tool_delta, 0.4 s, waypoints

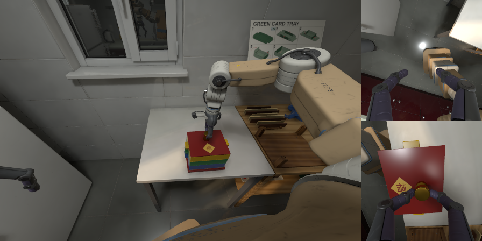R 134 486 420, 0 100 0, 3 0 100, 26, tips 0 -21 145, 0 22 146. L -379 316 93, 0 100 0, 90 0 44, 59, tips 0 38 146, 0 -38 146. Base. Head -26 43. Camera 1481, 0 68 73, 100 0 0

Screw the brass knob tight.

R500500499500500500507t500495500i500504500 L500500500500500500501t500500500i500500500 B500500500
